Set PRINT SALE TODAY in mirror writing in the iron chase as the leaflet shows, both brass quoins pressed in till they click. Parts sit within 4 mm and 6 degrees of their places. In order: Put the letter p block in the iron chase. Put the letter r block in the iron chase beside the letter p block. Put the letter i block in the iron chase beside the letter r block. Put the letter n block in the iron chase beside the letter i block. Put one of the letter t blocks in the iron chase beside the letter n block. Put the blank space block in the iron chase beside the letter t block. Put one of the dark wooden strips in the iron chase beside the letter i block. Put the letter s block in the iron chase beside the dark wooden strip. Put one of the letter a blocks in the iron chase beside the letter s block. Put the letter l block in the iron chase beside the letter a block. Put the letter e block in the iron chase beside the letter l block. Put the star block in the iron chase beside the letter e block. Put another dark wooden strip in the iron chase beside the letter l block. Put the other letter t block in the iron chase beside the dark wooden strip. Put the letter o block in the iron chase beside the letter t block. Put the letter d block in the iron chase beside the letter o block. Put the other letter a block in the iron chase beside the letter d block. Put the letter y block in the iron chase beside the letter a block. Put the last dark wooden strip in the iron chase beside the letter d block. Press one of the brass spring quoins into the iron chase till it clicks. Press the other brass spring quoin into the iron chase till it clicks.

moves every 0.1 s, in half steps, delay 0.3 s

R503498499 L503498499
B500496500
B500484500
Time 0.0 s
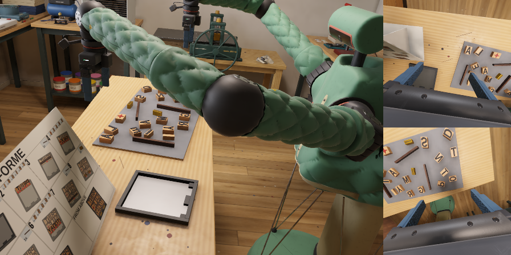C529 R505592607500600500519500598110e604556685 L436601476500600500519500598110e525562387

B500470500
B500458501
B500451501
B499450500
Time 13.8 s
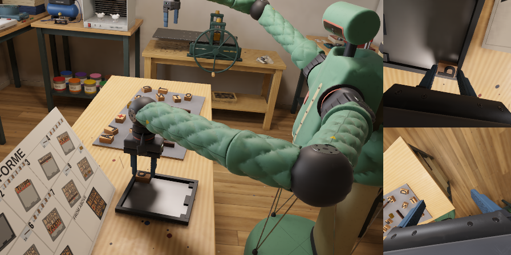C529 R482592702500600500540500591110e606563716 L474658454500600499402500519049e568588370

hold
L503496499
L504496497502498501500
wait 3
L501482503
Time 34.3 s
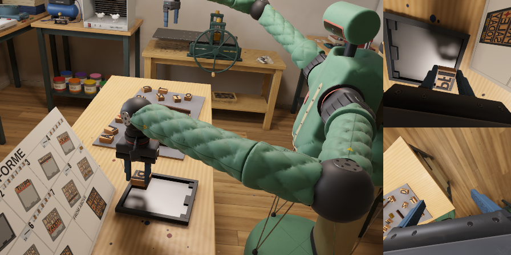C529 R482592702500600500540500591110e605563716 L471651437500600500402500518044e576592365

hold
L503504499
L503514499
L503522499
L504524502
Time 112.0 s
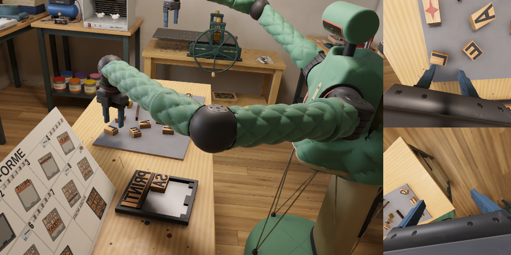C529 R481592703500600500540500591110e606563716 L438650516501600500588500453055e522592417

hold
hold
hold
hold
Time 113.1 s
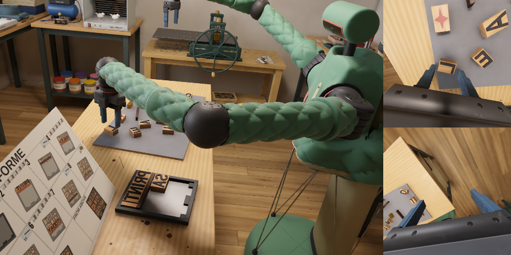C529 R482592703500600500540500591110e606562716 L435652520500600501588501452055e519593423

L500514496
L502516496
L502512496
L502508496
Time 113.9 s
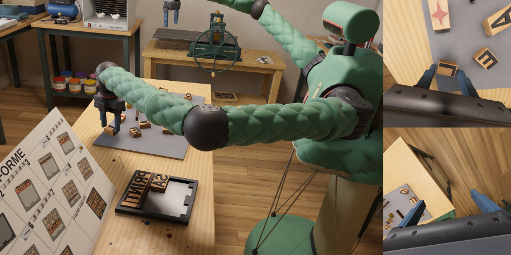C529 R482592703500600500540500591110e606562716 L435657520500600500587500451055e518595423

hold
hold
hold
hold
hold
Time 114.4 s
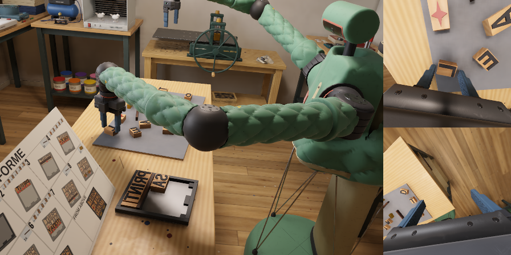C529 R482592703500600500540500591110e606562716 L435657520500600500587500451055e518595424

hold
L501482498500500500493
L503462495
L513438478500498500504e504480497
L529426454500494500500e517472475
L548440421500490500500e535482442
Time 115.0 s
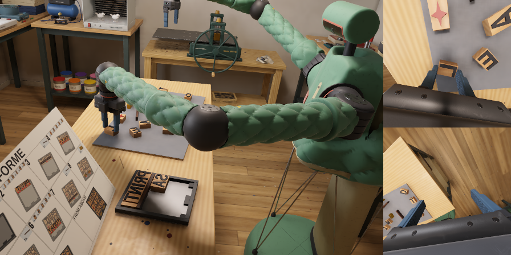C529 R482592703500600500540500591110e606562716 L435656520500600500587500451044e518595424

L562470397500490500500e548502419
L566488383500488500500e561508407
L568496384501488498500e563512413
L569500382501488498500e570518412
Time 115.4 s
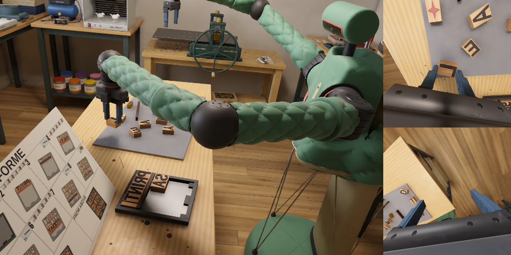C529 R482592703500600500540500592110e606563716 L440643511500600499589500455044e524589415

L570498383501488498500e575518414
L570498383501486498500e580516419
L571498381500486500500
L570500383498486499500
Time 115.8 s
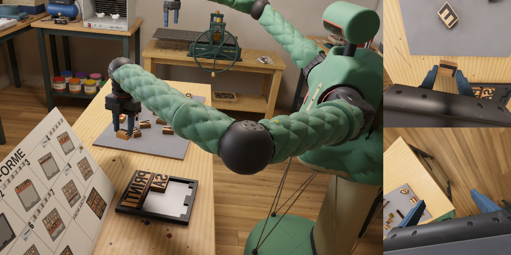C529 R482592703500600500540500591110e606563716 L454642487499600500593500462044e540591393

L569502382499488497500
L566510388501488498500
L563520393500488500500
L553526415498492499500
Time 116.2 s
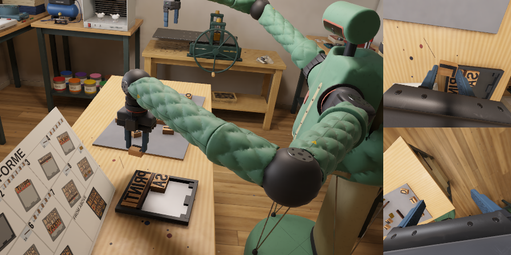C529 R482592702500600500540500591110e606563716 L468643462499600500596501472044e560595374

L541526433498494499500
L529522454
L518514473500496500500
L511506487
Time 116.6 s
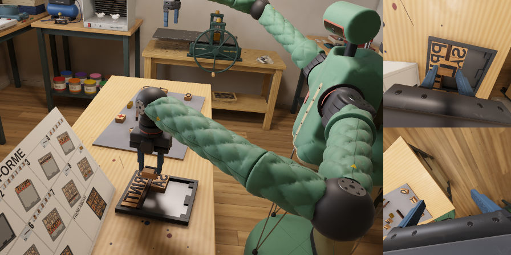C529 R482592702500600500540500591110e606563716 L481647440500600500598500479044e580602361

hold
hold
hold
hold
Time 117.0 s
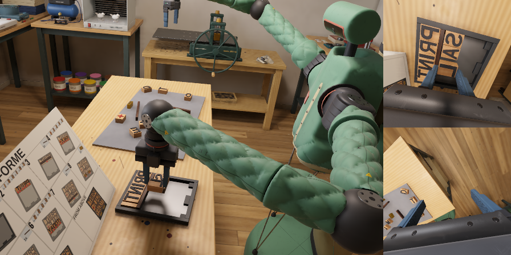C529 R482592702500600500540500591110e605563716 L485651433500600500598500482044e587604358

hold
L502496505
hold
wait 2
L502504501
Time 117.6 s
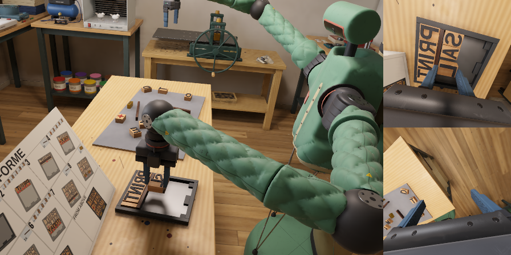C529 R482592702500600500540500591110e605563716 L485651434500600500598500482044e587604358

L502514501
L504520502
L504522502
L501520503
L501514503
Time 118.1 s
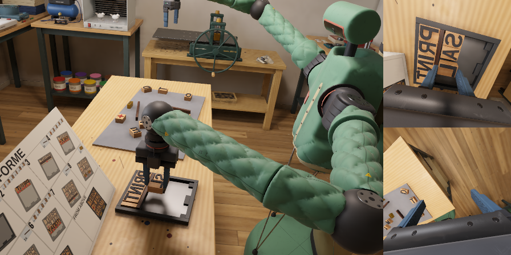C529 R482592702500600500540500591110e605563716 L485652434500600500598500482044e587605358

L500508504
L502504505
hold
L502496501500502500510
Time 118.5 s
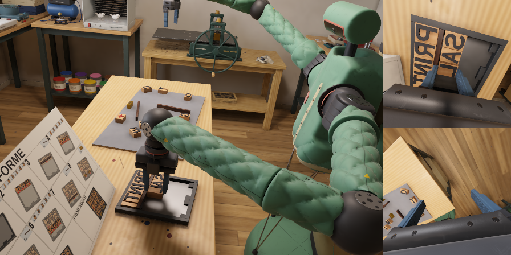C529 R482592702500600500540500591110e605563716 L485657434500600500598500482044e587605358

L502496501500502500504
L502496501500500500500
hold
hold
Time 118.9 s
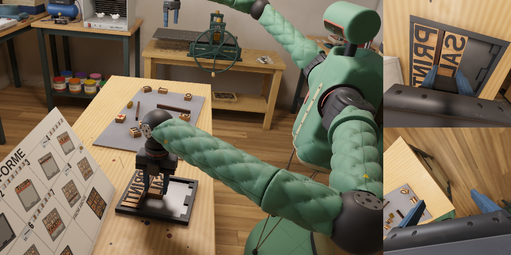C529 R482592702500600500540500591110e605563716 L485658434500600500598500481047e586606358

hold
hold
L502478501e491488505
L502460505500502500507
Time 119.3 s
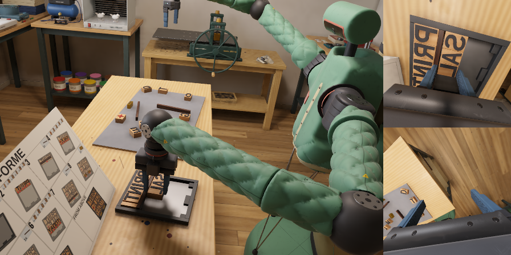C529 R481592702500600500540500591110e605563716 L485658434500600500598500481047e586605358

L494440530500510500500
L484434559500518500500
L471448595500526500500
L464474618500530500500
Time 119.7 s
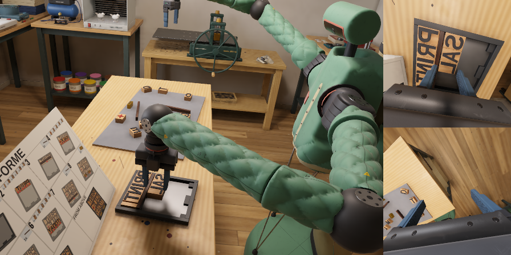C529 R482592702500600500540500591110e605563716 L485653435500600500598500480048e586604358

L463492631500534500500e388470570
L461494635500536500500e390468575
L462494633499538502500
L463496631499538502500
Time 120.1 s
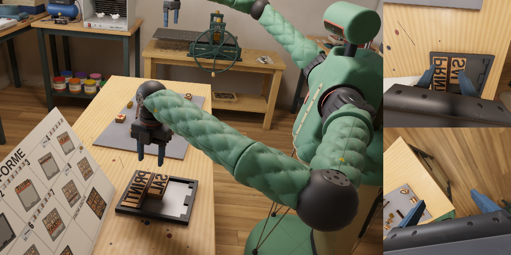C529 R482592702500600500540500591110e605563716 L479645452500600500594500465055e572599366

L460498632502538501500e395486596
L460500632502538501500e403484599
L463508626502536501500
L464516618502532501500
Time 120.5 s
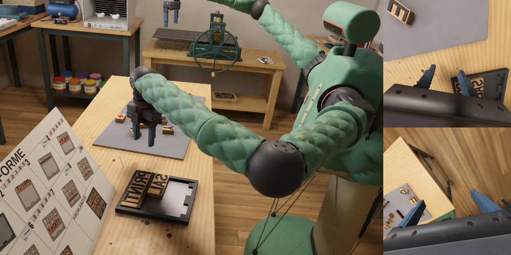C529 R482592702500600500540500591110e606563716 L470645483500600499579499438055e551594382

L471524601502526501500
L478526578501518503500e446508574
L486522551501512503500
L492514530500508500500
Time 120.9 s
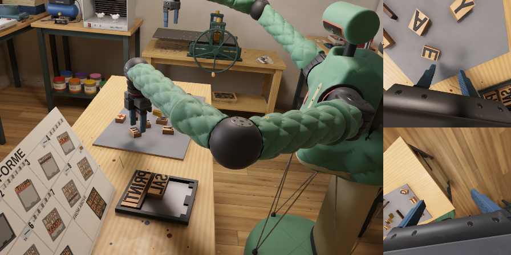C529 R482592703500600500540500591110e606563716 L461647509501600500561500421055e533592401

L497506512
hold
L501496498
hold
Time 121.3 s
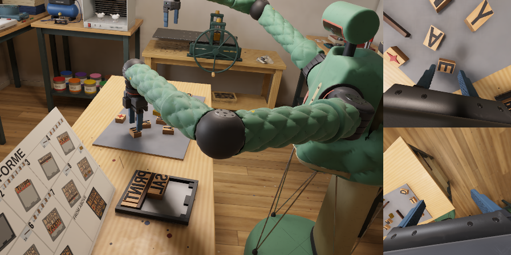C529 R482592703500600500540500591110e606563716 L458652520501600500554499416055e525593411

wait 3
L502498496
L503498495
L504498493
L503498495
hold
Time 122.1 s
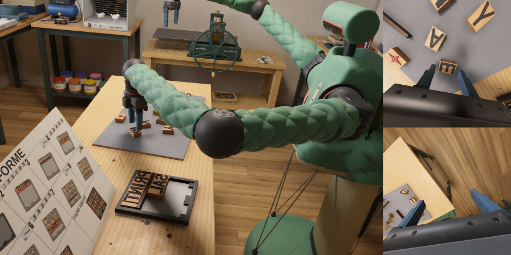C529 R482592703500600500540500591110e606563716 L458652520500600500554500416055e525593412

hold
L501502498
L499508497502500501500
L499514497
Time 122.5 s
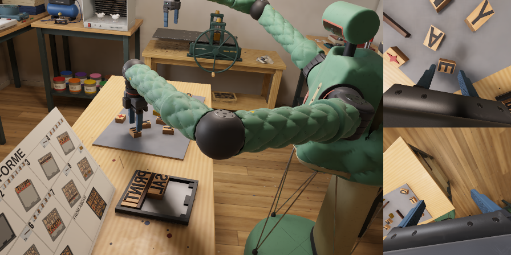C529 R482592703500600500540500591110e606563716 L458652519500600500554500416055e525593412

L501516498
L503514499
L504510497
L502504496
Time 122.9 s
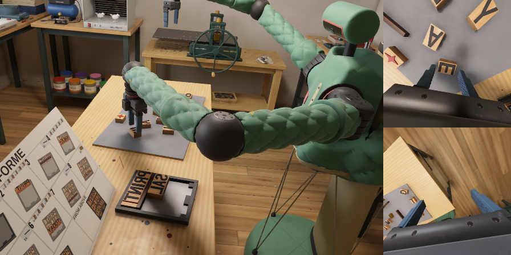C529 R482592703500600500540500591110e606563716 L458655519500600501554500416055e525594411

hold
L503498499
L503498499499500502483
hold
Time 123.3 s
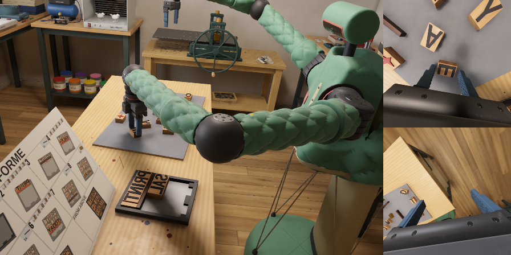C529 R482592703500600500540500591110e606563716 L458657519500600500554500416055e525595411

L501498498500500500500
L501498498
hold
L501498498500500500493
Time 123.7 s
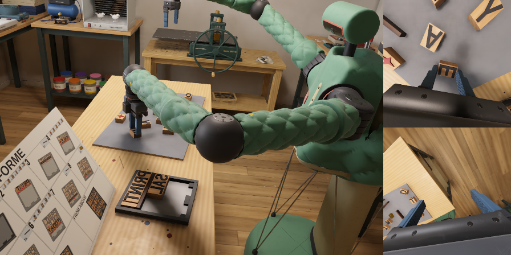C529 R482592703500600500540500591110e606563716 L458657519499600500554500416044e525595411

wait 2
L502482496
L503462495502498501500e496490509
L509438478502492501500e508476493
L516428454500486500500
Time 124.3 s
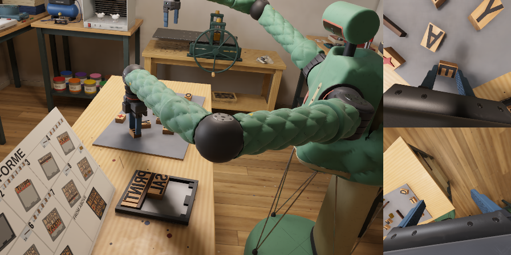C529 R482592703500600500540500591110e606563716 L458657519500600500554500416044e525595412

L525442417500480500500
L531468386500474500500
L535486368501470498500e569508413
L536494371501468498500e570508421
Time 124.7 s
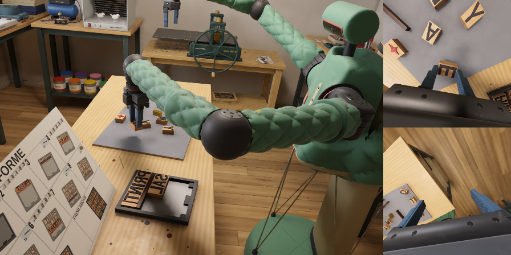C529 R482592703500600500540500591110e606563716 L460645513499600500560501420044e528591408

L538498372498466499500e573514422
L538498372498466499500e576520426
L537498374500468500500e578520431
L535498374500468500500
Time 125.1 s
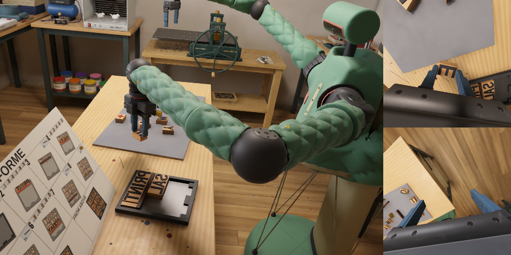C529 R482592702500600500540500591110e606563716 L467642487499600501576501435044e543591389

L536498371500466500500
L536502375498468499500
L535510379498470499500
L535518388498474499500
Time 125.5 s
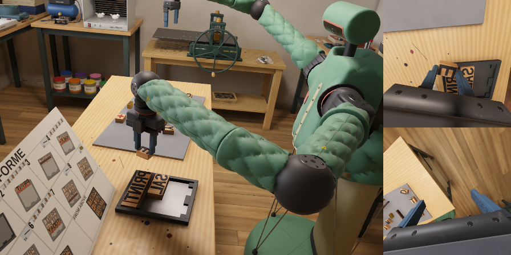C529 R482592702500600500540500591110e606563716 L474643460499600501589501455044e562596372

L530526408500478500500
L523528426500484500500
L515520452500490500500
L510512469500494500500
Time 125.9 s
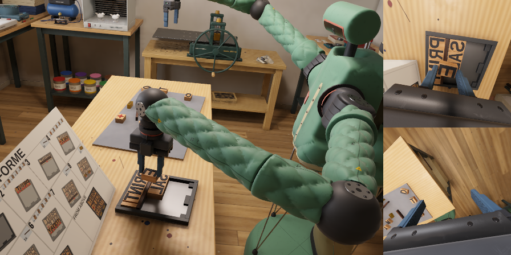C529 R482592702500600500540500591110e606563716 L481646435499600500597501474044e581602361

L506506487498496499500
L504500497
hold
hold
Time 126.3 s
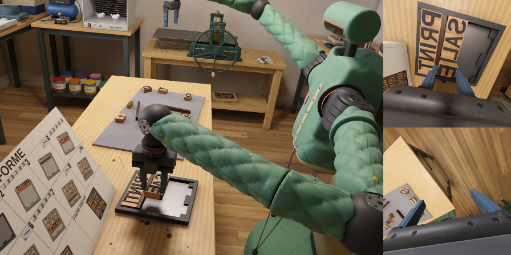C529 R482592702500600500540500591110e605563716 L484651426499600501598501482044e590605357

hold
hold
hold
L502494505
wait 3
